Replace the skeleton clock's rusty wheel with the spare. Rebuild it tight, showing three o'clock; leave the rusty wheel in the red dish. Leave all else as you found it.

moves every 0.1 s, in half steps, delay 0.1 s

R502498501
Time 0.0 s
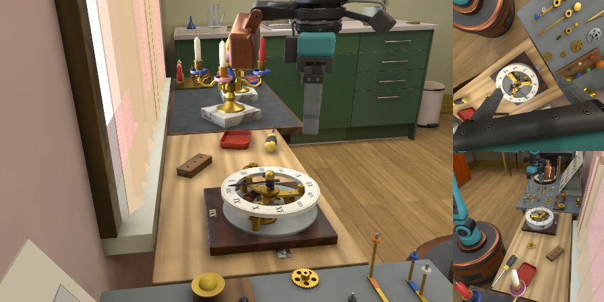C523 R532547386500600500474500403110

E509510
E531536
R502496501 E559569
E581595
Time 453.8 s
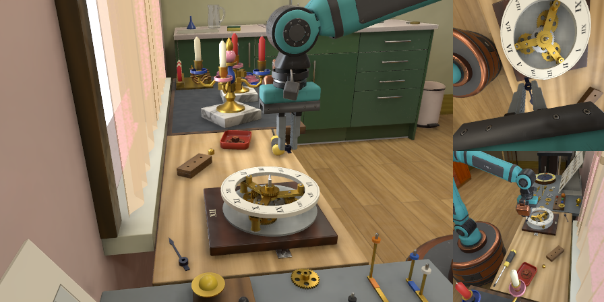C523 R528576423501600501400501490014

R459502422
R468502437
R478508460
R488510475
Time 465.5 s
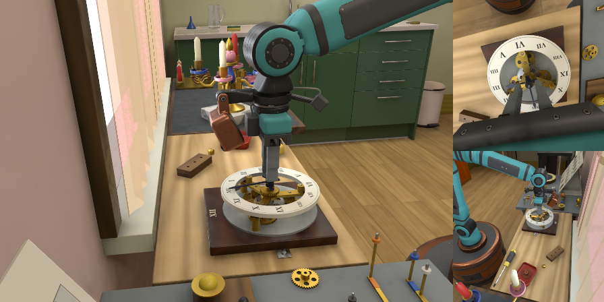C523 R519580409500600500514500401027

R467478586500440500500
R461488606500428500500
R456494618499420502500
R456498625500416500500
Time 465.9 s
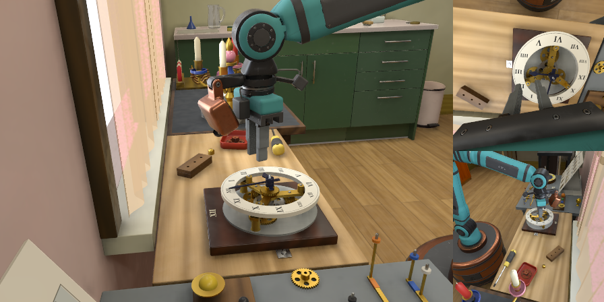C523 R512577426500600500553500415027

R454498627500414500500
R454498628502412501500
R454498627501412501500
R455498627501412502500
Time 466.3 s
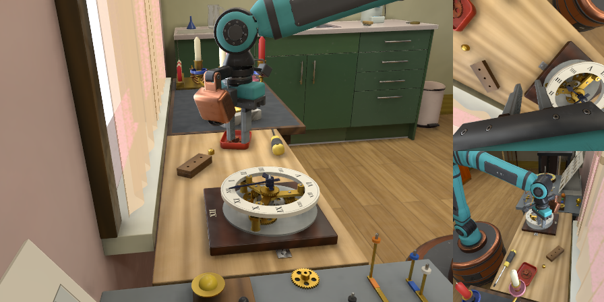C523 R504577446500600499586500448027

R452498626500414500500
R453498627502414499500
R454504624502414500500
R456514621502414500500
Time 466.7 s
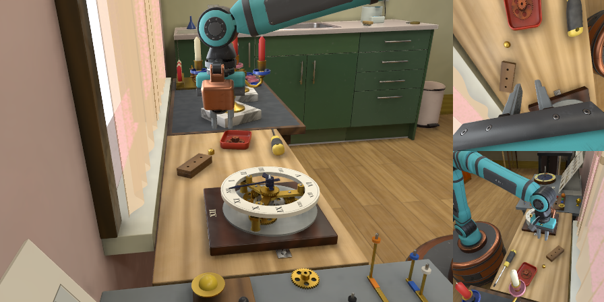C523 R494577471500600500600500506027

R461536604500420500500
R469556582502426500500
R480566552502438501500
R491562529502450501500
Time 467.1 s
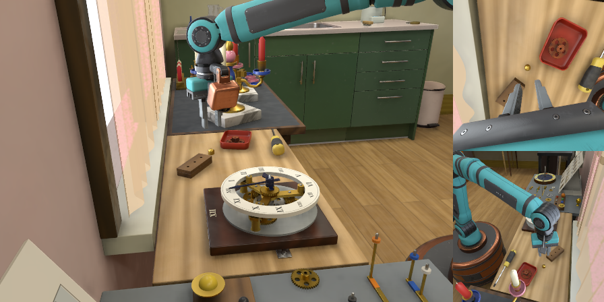C523 R488586487500600500586500551027

R497552512500464500500
R499536504502476501500
R503520500
hold
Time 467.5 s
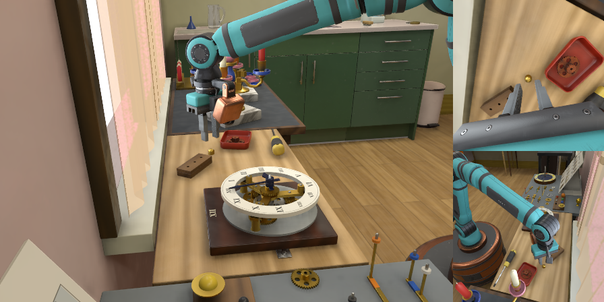C523 R488594489500600500576500566027

R501500498500498500500
hold
hold
R503512500
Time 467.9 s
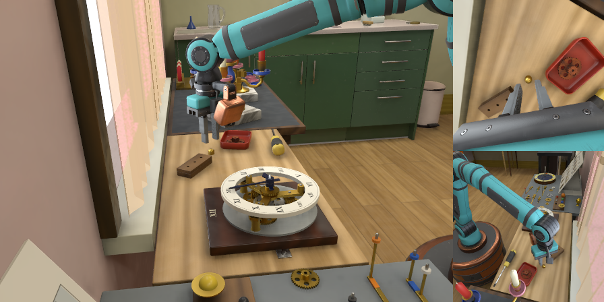C523 R488595489500600500575500566027

R503528500
R501542499
R500542500
R501530499
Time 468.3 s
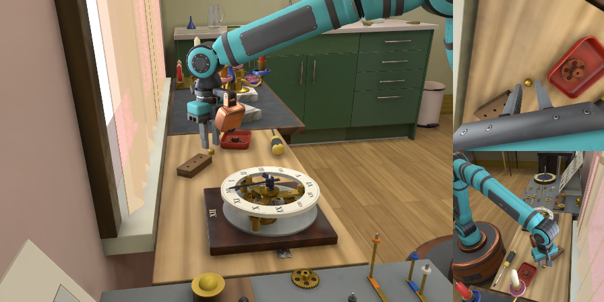C523 R488601489500600500575500566027

R503516500
hold
hold
R500498500
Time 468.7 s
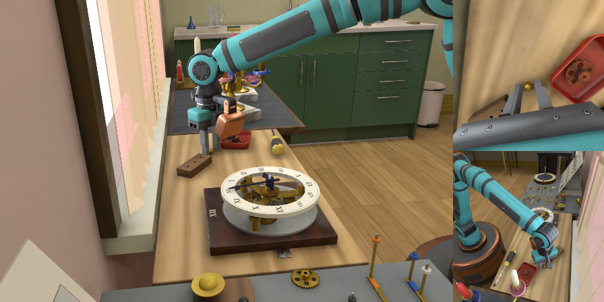C523 R488603489500600500575500566027

hold
hold
R503498500499500501473
hold
hold
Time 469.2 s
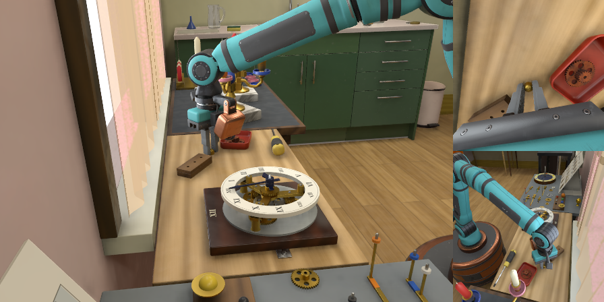C523 R488604489500600500575500566016

R501496499
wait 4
R501498499
hold
hold
R501484499
R501468499
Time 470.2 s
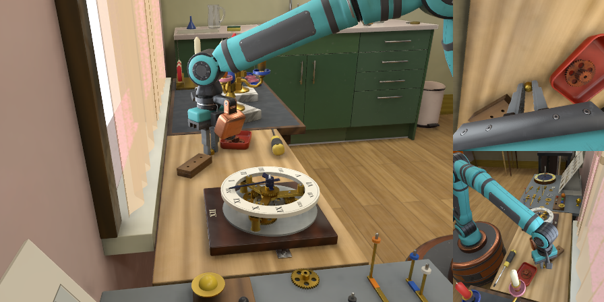C523 R488603489500600500575500566016

R501452499
R501444499
R503432497500494500500
R505420488500486500500
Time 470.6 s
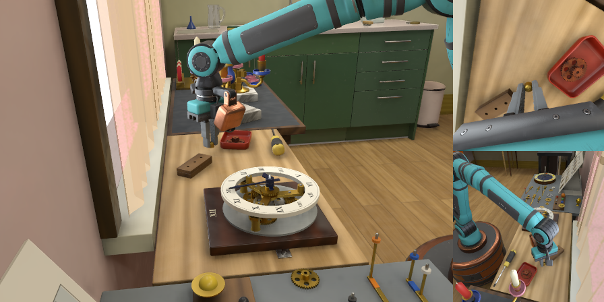C523 R488596489500600500575501566016

R514406467500478500500
R524404440500474500500
R536426411500472500500
R544454390500470500500
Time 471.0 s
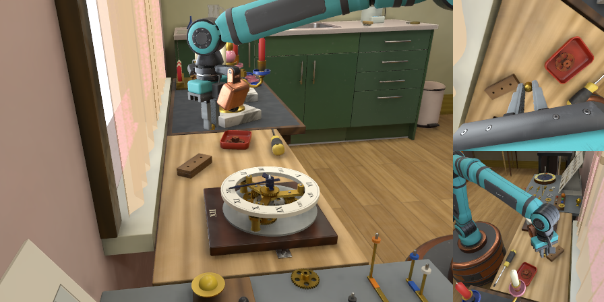C523 R490580482500600500565500576016

R549480377500470500500
R550492373500470500500
R551496371500470500500
R551498373499470498500
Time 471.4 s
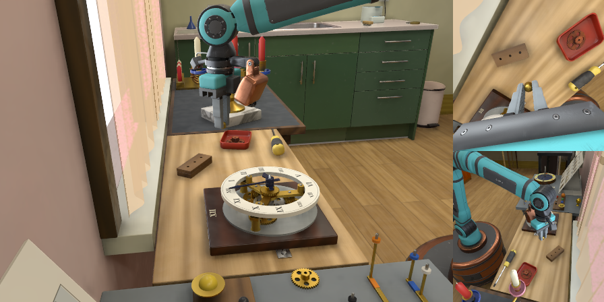C523 R499576460500600500550500586016

R551496372499472498500
R549498373497472499500
R550498374498470501500
R551498375498470501500
